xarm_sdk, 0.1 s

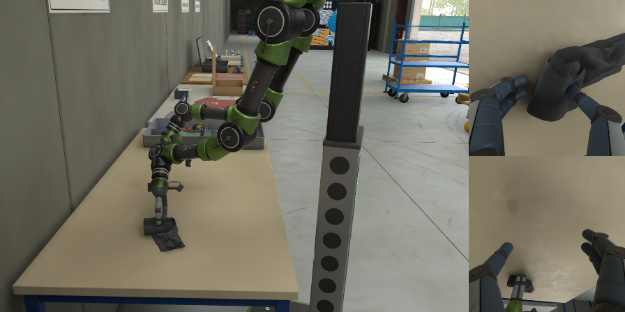R 578 -77 927, -16 17 -97, -72 -69 0, 110, tips 0 -64 145, 12 63 147, -12 63 147. L 476 251 846, -10 25 -96, -35 90 26, 61, tips 0 40 146, 12 -38 146, -12 -38 146. Base. Camera -188 1463 1556, 29 -90 -32, -95 -31 2
right.set_servo_cartesian([577.8, -77.2, 927.1, 179.9, 13.7, -46.4])
right.set_gripper_position(738)
right.move_thumb(0.0, -63.8, 145.5)
right.move_index(11.5, 62.9, 146.6)
right.move_middle(-11.5, 62.8, 146.8)
left.set_servo_cartesian([476.5, 250.5, 846.3, 164.7, 0.0, -158.6])
left.set_gripper_position(412)
left.move_thumb(0.0, 40.1, 145.9)
left.move_index(11.5, -38.2, 146.4)
left.move_middle(-11.5, -38.2, 146.4)
base.move(0.0, 0.0, 0.0)

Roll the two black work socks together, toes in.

right.set_servo_cartesian([577.9, -77.1, 927.1, 179.8, 13.6, -46.4])
right.set_gripper_position(742)
right.move_thumb(0.0, -64.5, 145.3)
right.move_index(11.5, 63.2, 146.6)
right.move_middle(-11.5, 63.2, 146.7)
left.set_servo_cartesian([475.6, 253.2, 846.6, 163.9, 0.1, -158.6])
left.set_gripper_position(252)
left.move_thumb(0.0, 27.5, 145.4)
left.move_index(11.5, -25.7, 146.5)
left.move_middle(-11.5, -25.7, 146.4)
base.move(0.0, -0.2, 0.0)
